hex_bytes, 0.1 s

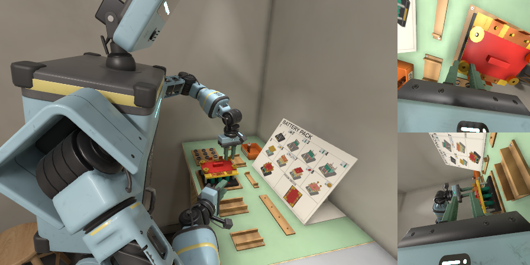R 91 502 643, 54 0 84, 0 100 0, 28. L 150 532 915, 0 100 0, -95 0 -33, 25. Base. Camera 633, 0 40 92, 100 0 0

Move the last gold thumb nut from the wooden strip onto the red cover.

800800800800800800BE07FE7FC8018007FDAA4DDD800800800
